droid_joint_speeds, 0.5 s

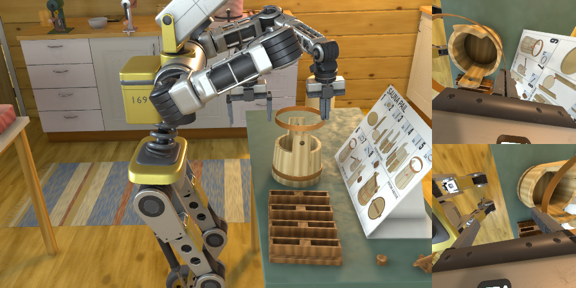R joints 117 6 -101 122 -74 72 20, 252 28 1012, 6 0 -100, 100 2 6, 110. L joints 107 15 -106 83 -76 80 155, 489 34 1016, 7 0 -100, 100 2 7, 1. Torso joints 426. Base. Camera 230 -1203 1581, -7 88 -47, 100 5 -4

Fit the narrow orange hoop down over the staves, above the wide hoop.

[-0.03, 0.02, -0.03, -0.04, -0.03, 0.00, -0.06, 0.00, -0.01, -0.01, -0.01, 0.00, -0.01, -0.01, 0.01, 1.00, 0.000, 0.000, 0.000, 0.000]
